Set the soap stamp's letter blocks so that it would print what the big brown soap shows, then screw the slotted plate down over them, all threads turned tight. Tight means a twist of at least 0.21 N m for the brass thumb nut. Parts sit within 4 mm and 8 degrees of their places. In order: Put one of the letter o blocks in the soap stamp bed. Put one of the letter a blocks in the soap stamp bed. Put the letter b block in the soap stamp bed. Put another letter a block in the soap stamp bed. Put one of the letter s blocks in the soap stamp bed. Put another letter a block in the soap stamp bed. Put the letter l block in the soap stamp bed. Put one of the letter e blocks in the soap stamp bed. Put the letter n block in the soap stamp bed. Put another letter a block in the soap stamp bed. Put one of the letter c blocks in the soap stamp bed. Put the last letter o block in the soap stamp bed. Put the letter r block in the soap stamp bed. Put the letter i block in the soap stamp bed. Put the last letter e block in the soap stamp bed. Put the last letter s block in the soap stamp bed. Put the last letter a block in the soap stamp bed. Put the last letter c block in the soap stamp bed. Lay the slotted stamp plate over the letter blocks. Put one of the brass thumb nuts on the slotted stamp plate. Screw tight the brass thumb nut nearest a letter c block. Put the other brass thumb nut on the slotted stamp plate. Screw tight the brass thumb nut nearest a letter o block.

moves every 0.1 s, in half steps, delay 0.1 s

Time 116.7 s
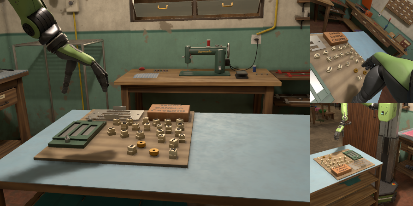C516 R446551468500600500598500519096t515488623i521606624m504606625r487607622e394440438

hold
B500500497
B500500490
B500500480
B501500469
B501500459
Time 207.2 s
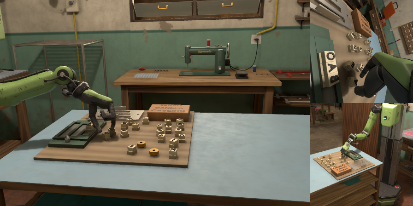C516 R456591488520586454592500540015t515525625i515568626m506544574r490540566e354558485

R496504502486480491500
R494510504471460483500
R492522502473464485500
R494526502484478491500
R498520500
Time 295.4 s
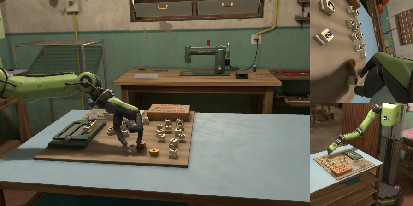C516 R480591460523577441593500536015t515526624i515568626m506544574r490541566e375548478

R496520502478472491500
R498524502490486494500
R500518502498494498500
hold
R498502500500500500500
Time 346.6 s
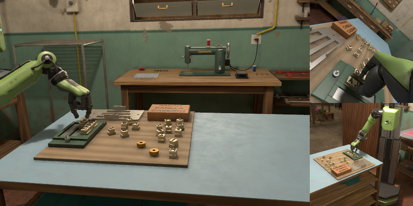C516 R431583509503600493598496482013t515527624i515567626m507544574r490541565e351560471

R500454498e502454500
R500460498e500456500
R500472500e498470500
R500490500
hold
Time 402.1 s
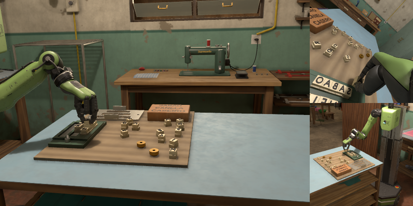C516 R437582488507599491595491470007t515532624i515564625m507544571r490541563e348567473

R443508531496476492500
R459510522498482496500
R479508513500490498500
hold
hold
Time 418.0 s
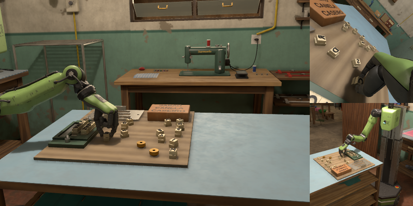C516 R457595487498600493595500470008t514530624i515562625m506544571r490541563e365567483

R498502494527544489500t502503500m500500499
R498500496518528493500
hold
hold
hold
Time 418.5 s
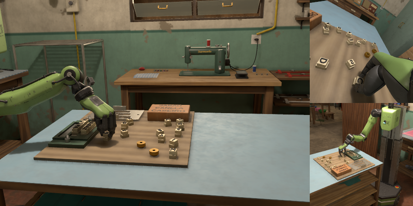C516 R457595487503600506587500450008t516530624i515562625m506544570r490541563e363567481

hold
hold
R500500498500500500500
hold
Rt499502499
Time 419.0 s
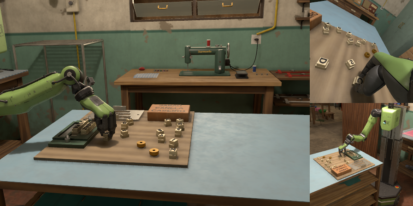C516 R457595487503600506587500450008t516530625i515562625m506544570r490541563e363567481

hold
hold
Rt500501500i500499500
Rt501500500i500501500
Rt501499500i500502500
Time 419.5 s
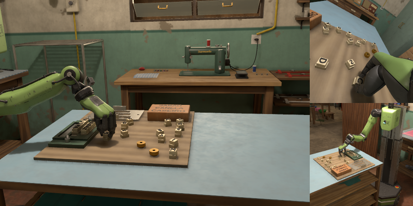C516 R457595487503600506587500450009t516529624i515563625m506544570r490541563e363567481

Rt501497500i500503500
Rt500496500i500504500
Rt500497500m500500501r500500501
Rt499499500m500500502r500500502
hold
Rm500500502r500500502
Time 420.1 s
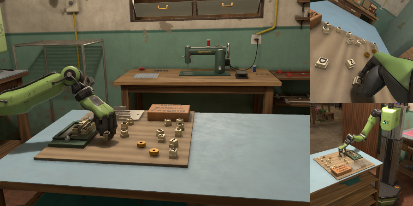C516 R457595487503600506587500450015t516526624i515567625m506544572r490541565e363567481

hold
R500496500m500500502
R500490500
R502482500496496500500
R502478502492488502500
R502480504484478507500
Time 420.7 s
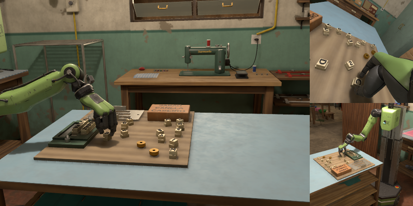C516 R457592487502600503588499453015t515526624i515568625m506544574r490541566e365566481

R500488506477464511500
R500494506478464509500
R502498504488482505500
hold
R500502500500500500500
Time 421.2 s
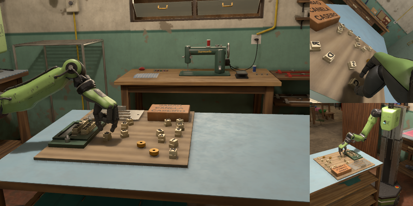C516 R457590487497599490596500473015t515526624i515568625m506544574r490541566e367566483

hold
hold
hold
R500516502500498500500
R500530504500496500500
R500524504
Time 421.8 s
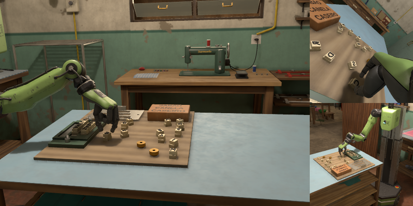C516 R457593487497599490597500474015t515526624i515568625m506544574r490541566e365567483

R500506502500498500500
hold
hold
R500500500t500504500i500496500
Rt500505500i500495500
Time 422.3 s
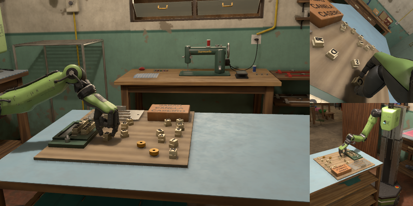C516 R457595487497599490597500475014t515527624i515567625m506544574r490541566e365567483

Ri500495500
Rt499504500i500495500
Rt500501500i500498500
Rt500502499i500497499m500500499r500500499
Rt500505499i500495499m500500497r500500498
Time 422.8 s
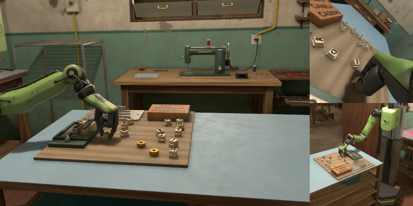C516 R457595487497599490597500475009t515530625i515563626m506544574r490541565e365567483

hold
Rr500500498
hold
hold
R500502498512522495500
R498502494526542491500
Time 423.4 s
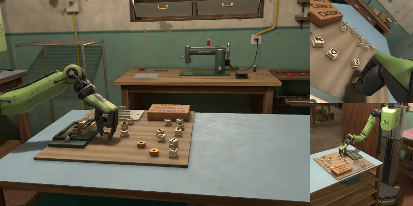C516 R457595487498600493595500470008t515530625i515562626m507544571r490541563e365567483

R498504494531550486500
R496504494531550482500
R494504494533546478500t503504499m500500499
R494504494531540476500
R496502496519526483500
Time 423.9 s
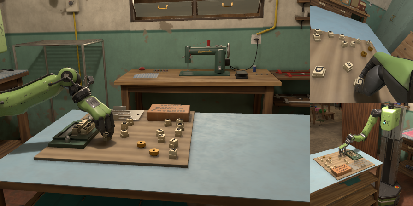C516 R457595487518596519574500433008t515530624i515562626m507544571r490541563e359567479

hold
hold
R500502500500500500500
hold
Rt500503499i501497499
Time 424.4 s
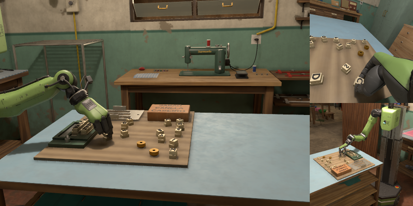C516 R457595487522595522571500429008t516530625i515562626m507544571r490541563e357567478

R500500500t500501500i500499500
Rt500499500i500501500
Rt500498500i499502500
Rt500497500i499504500
Rt500496500i499505500
Rt500497500i500505500m500500502r500500502
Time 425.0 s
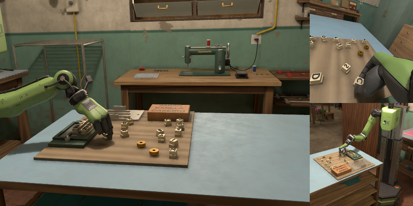C516 R457595487522595522571500429013t516527625i515566626m507544571r490541563e357567478

Rt499499500
Ri500501500r500500502
Rm500500502r500500502
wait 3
R500492500
R500486502496498500500
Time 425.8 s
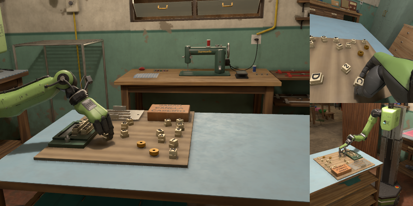C516 R457595487522595522571500429016t515526625i515568626m507544574r490541566e358567478

R502480502486486509500
R504478504475470519500
R508484508465454526500
R506494510459440526500
R504498508457432520500
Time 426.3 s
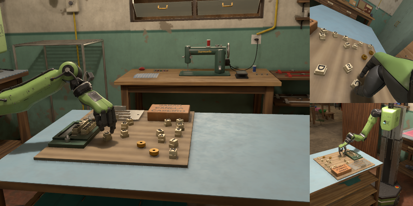C516 R457591487502600502590499456016t515526625i515568626m507544574r490541566e365566482

R500498508457430514500
R498500508456430508500
R496500510456430502500
R494502508454430496500
R492502506456436492500
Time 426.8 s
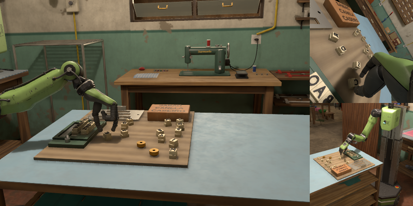C516 R457591488508592462598499519016t515526625i515568626m507544574r490541566e362568484

R494502504472460493500
hold
hold
R502500502500500500500
hold
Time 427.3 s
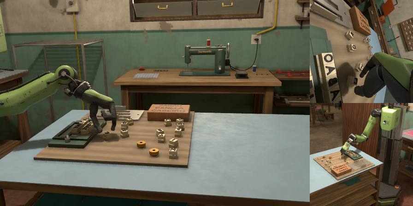C516 R457591488518586453593500537016t515526625i515568626m507544574r490541566e359569484

hold
R496504502482476491500
R494512504465454482500
R490524502467456482500
R494528502479472485500
R498522500490486492500
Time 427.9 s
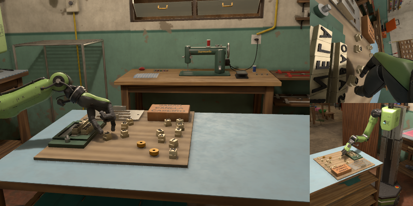C516 R456593488540573445581500559016t515526625i515568626m507544574r490541566e349571482

hold
hold
hold
Rt500505500i501493500
Rt500506500
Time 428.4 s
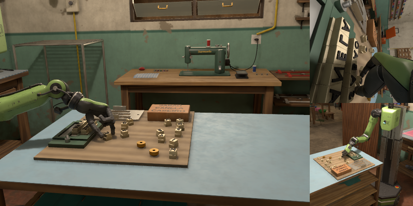C516 R456595488544571445578500562016t515526625i515568626m507544574r490541566e348571482

R500500502t500506500i501492500
Rt500505500i501492500
Rt500503499i500495498m500499499r500500499
Rm500499498r500500498
Rm500500497r500500497
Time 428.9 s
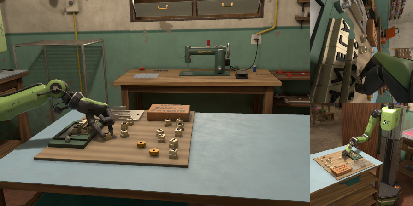C516 R456595488544571445578500562008t515529625i515561626m507544574r490541566e348571482

hold
hold
R504498500514518509500
R508498498529536519500
R510496498537546520500
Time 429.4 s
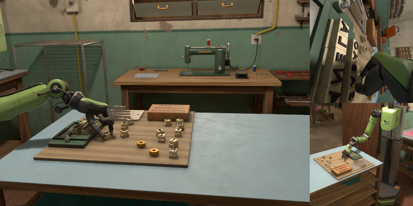C516 R457595488536577447583499555009t515529625i515561625m507544571r490541563e352570483

R508498498537548518500
R506496496537550514500
R504498494535550510500
R504498494534552506500
R504498494534552502500
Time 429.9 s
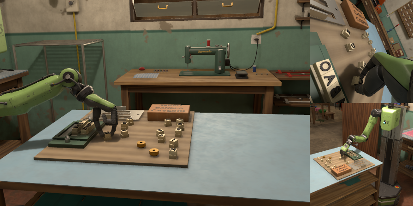C516 R457595488505594467599500513008t514529625i515561625m507544571r490541563e363568485

R502498494532552498500
R500500492532554496500
R500500492532554492500
R500500494530550491500
R498500496518532493500t502504499i500497500m500500499r500500499
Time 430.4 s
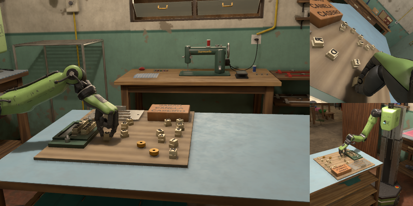C516 R457595487499600496594500465008t514529625i515561625m507544571r490541563e365567483

hold
hold
R500502500500500500500
hold
R500498500
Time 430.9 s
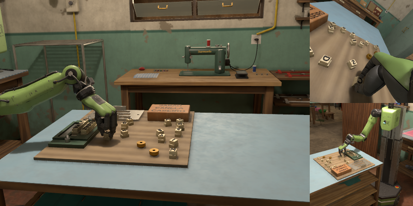C516 R457595487501600502590500456008t516530624i515562626m507544570r490541562e364567482

R500478500500502500500
R498456500500504500500
R482438501496502498500
R460436502492494496500
R426460504486484495500
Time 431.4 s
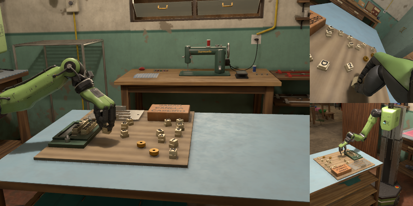C516 R455585487502600500589499455008t516530624i515562626m507544570r490541562e364566480

R402486505482474495500
R400500505482470493500
R414502506486472493500t499503499
R436508505490478494500
R456512504492482496500
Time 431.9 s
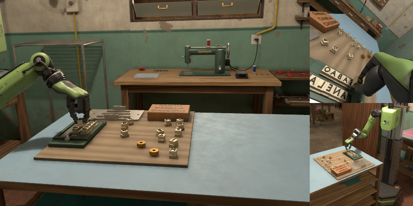C516 R432582488510599487597487478008t515530624i515562626m507544570r490541562e340565468

R478510503
hold
hold
hold
R500512498508508500500
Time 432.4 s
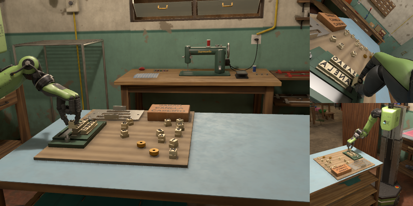C516 R428584488512598485598486484008t515530624i515562626m507544570r490541562e336564466

R498522494514516497500
R498526496512512497500
R498522500508504498500
R500516502
R500508502
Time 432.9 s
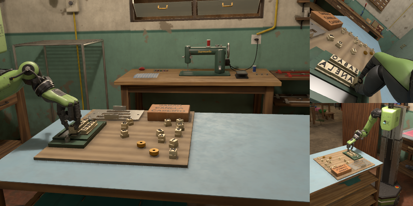C516 R428589488512599493596486475008t515530624i515562626m507544570r490541562e333564465

R500506502502500500500
R498508500
R496506500
R494502502
R498502504498500506500
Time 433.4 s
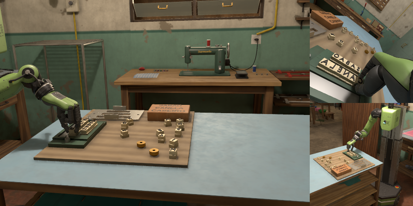C516 R427591488512599494596486475008t515530624i515562626m507544570r490541562e332564465

R504506506493500512500
R508508506491498518500i501495498
R508506504493498518500
R506502502496500510500
R502500502498500504500
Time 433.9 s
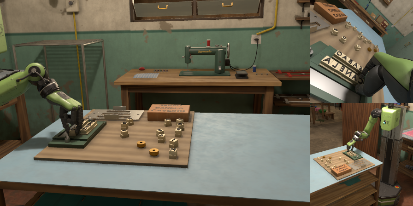C516 R428592488500599489597497476008t514530624i515561626m507544570r490541562e339567472

hold
R500500500
Rt501502500i501497500
Rt500501500i500499500
Rt500499500i500501500
Rt500498500i500502500
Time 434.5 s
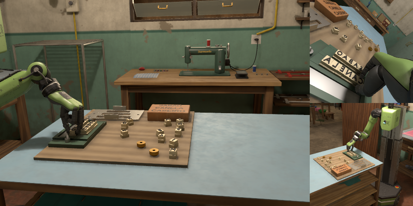C516 R428592488500599488597498477009t514529624i516562626m507544570r490541562e339568473

Rt500497500i500503500
hold
Rt500500499i499502500
Rt500501500i499502500
hold
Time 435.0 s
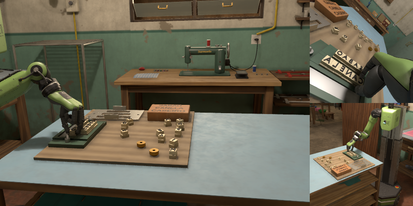C516 R428592488500599488597497477012t514527624i515564626m507544570r490541562e339567473

Ri500503500
hold
R500494500
R500488500i499503500
R502478502498500500500i499501500
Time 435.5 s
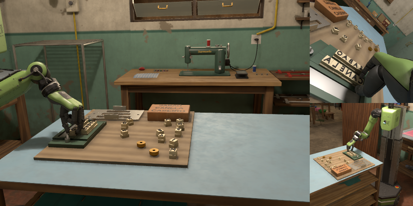C516 R428591488500599488597497477012t514528624i515566625m507544570r490541562e340567472

R500470502i500501500m500500501r500500501
R498462498496504500500m500500502r500500502
R491460488494506500500r500500503
R478470467486502505500t501500500m499500502
R461486446476496509500i500499500r500500502
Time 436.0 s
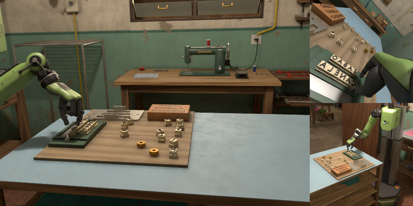C516 R427582487499599484597497474013t514528624i515567625m507544572r490540565e343565469

R449498430470492509500m500500502
R444502427468488510500
R449502432470486507500
R457502442474484507500
R466502454480484505500
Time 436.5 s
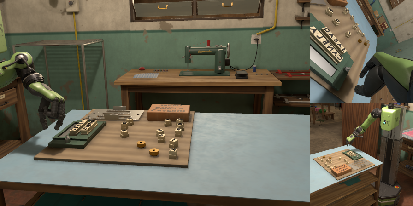C516 R414581468495591459599499485013t515528624i515566625m507544574r490540566e333548446

R474500465484484503500
R485500481492490502500
hold
hold
R500500502500500500500
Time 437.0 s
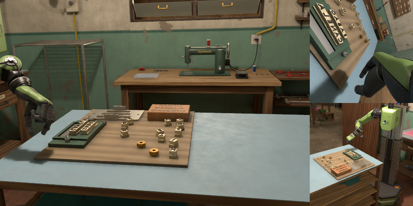C516 R409581461497587450600500494013t515528624i515566625m507544574r490540566e331537437

hold
B500500505
B499500515
B498500527
R502500502 B497500538
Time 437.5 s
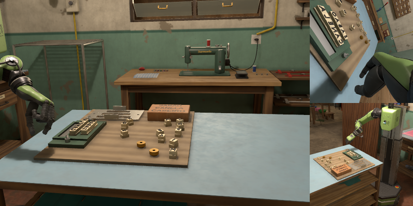C516 R411582464498587450600500497013t515528624i515566625m507544574r490540566e335537438

B496500547
B496500556
R500500502 B496500563
B495500569
B494500575
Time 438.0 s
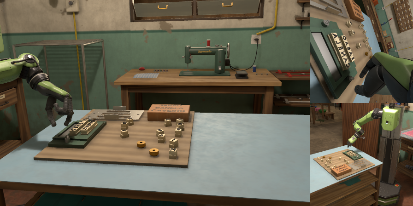C516 R424582484508587451599500516013t515528624i515566625m507544574r490540566e355538444

B494500578
B494500581
R500498502 B494500581
B494500580
B494500577
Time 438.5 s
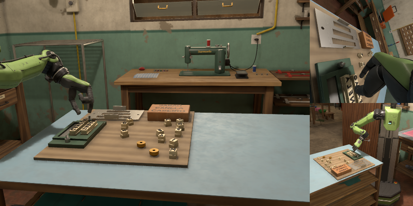C516 R434581518522587455590500544013t515528624i515566625m507544574r490540566e380538460

B495500574
B495500569
B495500562
B496500553
R500500498 B497500544
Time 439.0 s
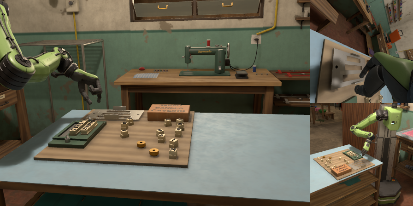C516 R435581549532587462576500565013t515528624i515566625m507544574r490540566e397538478

B497500534
B498500524
R498500498 B499500513
R500500496 B504500503
R500500498 B516500499
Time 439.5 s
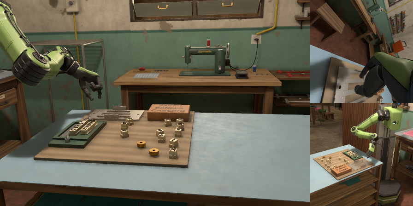C516 R434581560536587466569500572013t515528624i515566625m507544574r490540566e402537484

B531500498
B540500498
B537500498
B524500498
B509500496
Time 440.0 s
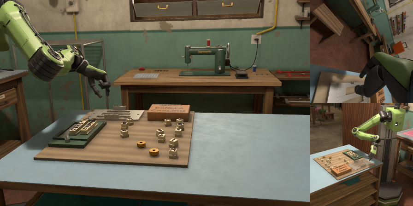C516 R443582574536587465569500572013t515528624i515566625m507544574r490540566e411537498

B500500490
B498500480
R500500500 B499500468
R502502502 B500500457
B500500447
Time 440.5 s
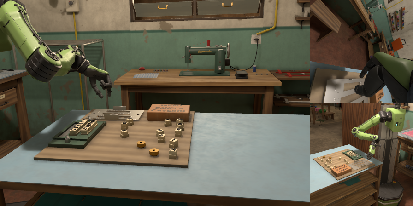C516 R443581564533587463574500567013t515528624i515566625m507544574r490540566e405536489

B500500438
R498498496 B500500430
R500500498 B501500425
B501500422
B500500421
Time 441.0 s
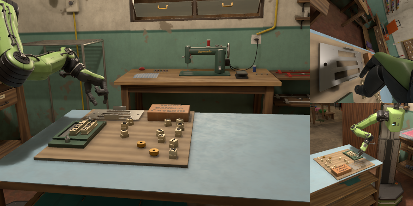C516 R441582532523587456588500547013t515528624i515566625m507544574r490540566e385536469

B500500420
B500500422
B500500426
B500500432
B500500440
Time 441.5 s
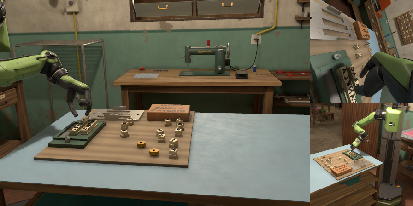C516 R429582498510587451598500520013t515528624i515566625m507544574r490540566e358536453

B500500448
B500500459
R502498502 B500500470
B500500482
hold
